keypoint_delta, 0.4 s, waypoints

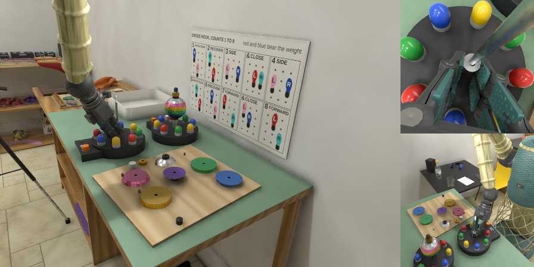R -304 414 946, 29 86 41, 81 1 -59, 20. Camera 1305, 2 39 92, 100 -5 0

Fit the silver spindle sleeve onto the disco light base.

R501500500485502508513503488
